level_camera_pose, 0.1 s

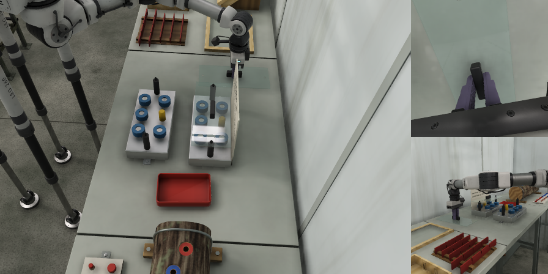R 149 948 1072, -1 100 0, 1 0 100, 15. Base. Camera 968, 3 78 62, 100 -4 0
R537737518499600500501500600015 B500500500

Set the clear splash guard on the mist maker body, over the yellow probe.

R537730518499600501501500600000
